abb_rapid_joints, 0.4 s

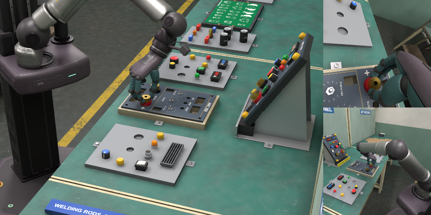R joints -64 49 -55 79 4 81 108, 522 166 49, 1 0 -100, -5 -100 0, 20, tips 14 28 124, 24 62 125, 7 62 125, -10 42 56, -22 42 51. Torso joints 520. Base. Camera 1744 -600 870, -71 48 -51, 56 83 0
MoveAbsJ [-64.0,49.5,-55.1,78.7,4.0,80.7,108.2], vmax, fine, tool0;
g_MoveTo 19.6;
Set_thumb [14.0,27.8,124.3];
Set_index [23.5,62.4,125.3];
Set_middle [6.5,62.3,125.1];
Set_ring [-9.9,42.5,55.7];
Set_little [-21.9,41.9,50.7];
Set_torso [519.6];
Set_base [0.0,0.0,0.0];

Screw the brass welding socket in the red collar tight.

MoveAbsJ [-55.9,56.0,-55.6,66.6,14.3,99.6,125.9], vmax, fine, tool0;
g_MoveTo 4.7;
Set_thumb [17.6,51.0,117.2];
Set_index [22.0,51.8,121.7];
Set_middle [5.7,51.4,120.2];
Set_ring [-10.1,42.7,55.7];
Set_little [-21.2,41.1,51.2];
Set_base [0.1,-0.1,0.0];
